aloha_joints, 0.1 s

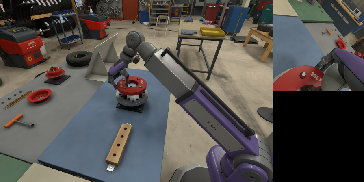R joints 23 123 179 20 -100 -34, 632 -174 120, -12 -3 -99, 94 31 -13, 39, tips 13 13 123, 22 67 123, 4 68 123, -8 29 65, -17 30 57. Torso joints 350. Camera 441 361 492, 16 -79 -59, -98 -19 -1
[0.404, 2.153, 0.179, 0.345, -1.742, -0.592, 0.42, 0.013, 0.013, 0.123, 0.022, 0.067, 0.123, 0.004, 0.068, 0.123, -0.008, 0.029, 0.065, -0.017, 0.030, 0.057, 0.350]

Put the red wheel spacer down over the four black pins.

[0.404, 2.158, 0.181, 0.343, -1.749, -0.591, 0.44, 0.013, 0.012, 0.122, 0.021, 0.069, 0.123, 0.004, 0.070, 0.123, -0.008, 0.029, 0.064, -0.017, 0.030, 0.058, 0.350]
